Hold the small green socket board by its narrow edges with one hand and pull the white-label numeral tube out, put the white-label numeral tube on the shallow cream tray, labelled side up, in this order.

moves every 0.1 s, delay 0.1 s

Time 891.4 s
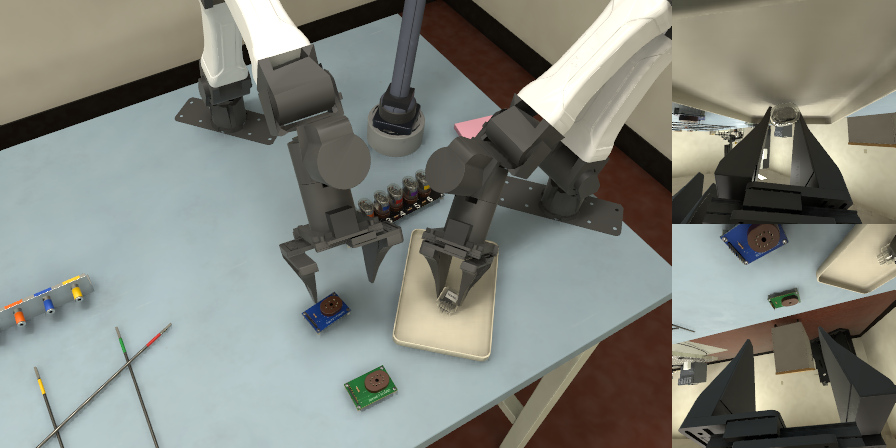C552 R500670354527577442591499541075 L539694365473569433586486450028

L503505501500501498519
hold
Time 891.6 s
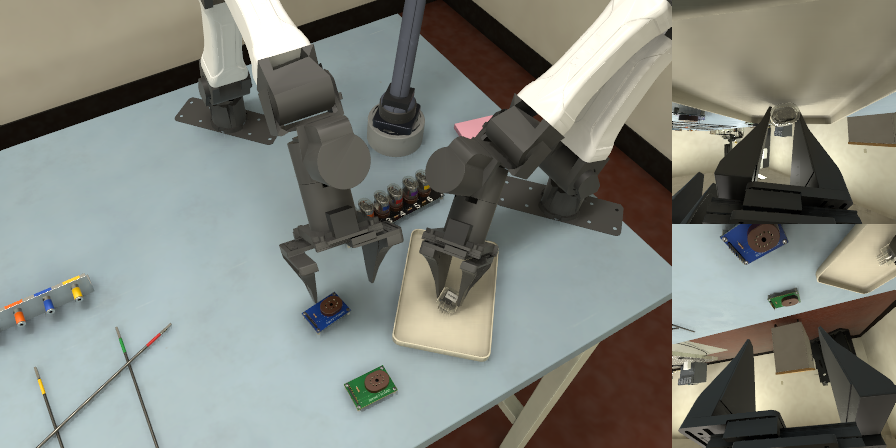C552 R500670354527577442591499541075 L538694365472569433586486450028

hold
hold
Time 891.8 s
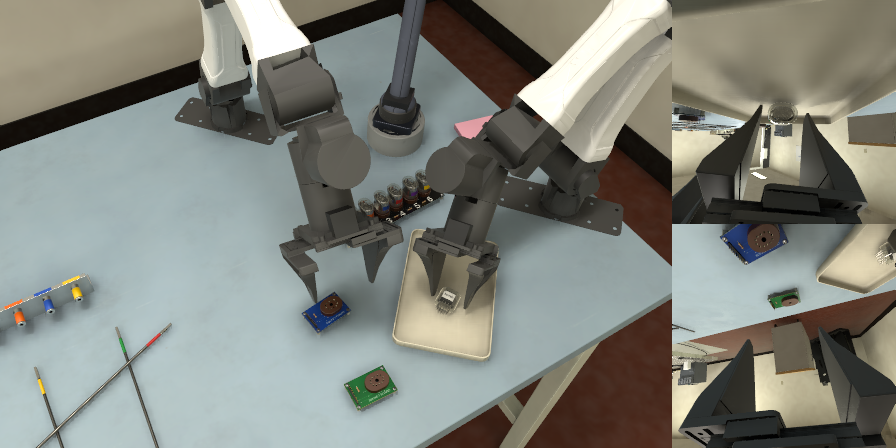C552 R500670354527577442591499541075 L539694365472569433586486450047

L503503502
L505492503500500497500
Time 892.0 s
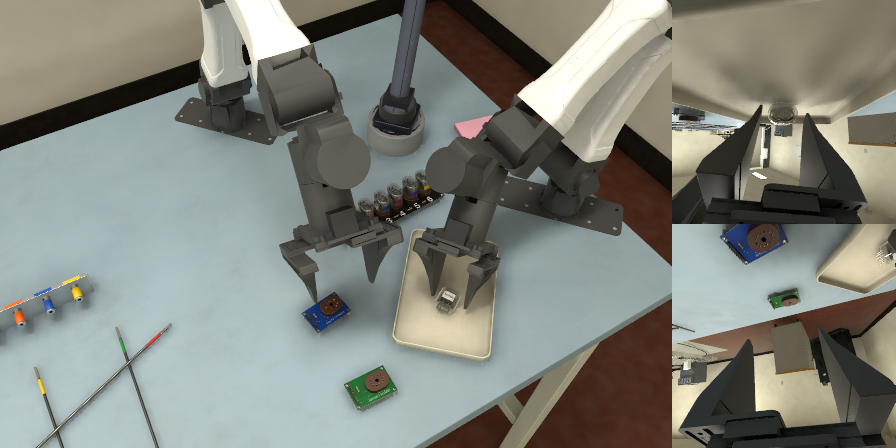C552 R500670354527577442591499541075 L539694365472569433586486450047

L507479505501498497500
L510464507
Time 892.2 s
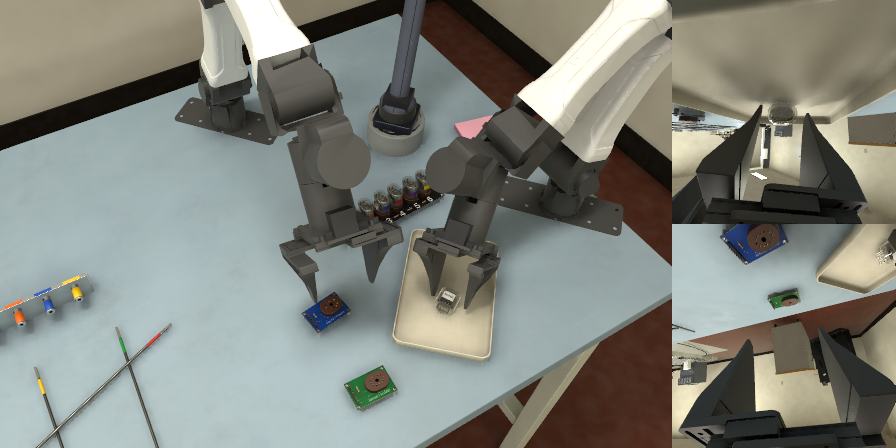C552 R500670354527577442591499541075 L539694365473569433585486450047

L510450508500497499528
L509443510499497501500
